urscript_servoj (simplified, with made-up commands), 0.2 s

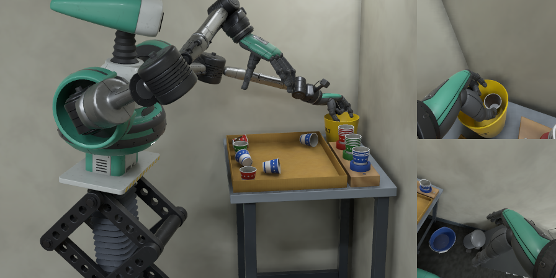R joints 121 28 -77 110 -98 100 -101, 431 -5 387, 0 0 -100, 100 0 0, 96, tips 15 -12 123, 21 106 124, 4 106 125, -13 107 122, -28 104 102. L joints 63 76 -72 58 50 -21 80, 578 708 94, 52 -2 -85, -46 -85 -26, 39, tips 15 -10 124, 15 -84 125, 6 -44 74, -10 -40 66, -21 -39 59. Torso joints 250. Base. Camera 719 -1469 748, -28 91 -32, 96 28 -4
right: servoj([2.1096, 0.4923, -1.3389, 1.9125, -1.7163, 1.7506, -1.7553])
right: rq_move(0)
right: set_thumb([0.015, -0.012, 0.123])
right: set_index([0.021, 0.106, 0.124])
right: set_middle([0.004, 0.106, 0.125])
right: set_ring([-0.013, 0.107, 0.122])
right: set_little([-0.028, 0.104, 0.102])
left: servoj([1.0953, 1.3211, -1.2483, 1.0068, 0.8656, -0.3702, 1.4023])
left: rq_move(153)
left: set_thumb([0.015, -0.010, 0.124])
left: set_index([0.015, -0.084, 0.125])
left: set_middle([0.006, -0.044, 0.074])
left: set_ring([-0.010, -0.040, 0.066])
left: set_little([-0.021, -0.039, 0.059])
set_torso([0.250])
set_base([0.000, 0.000, 0.0000])

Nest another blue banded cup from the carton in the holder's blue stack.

left: servoj([1.1364, 1.3978, -1.2203, 1.1844, 0.7275, -0.6283, 1.4571])
left: rq_move(148)
left: set_thumb([0.015, -0.009, 0.124])
left: set_index([0.015, -0.085, 0.125])
left: set_ring([-0.010, -0.041, 0.066])
set_base([0.000, 0.000, -0.0001])
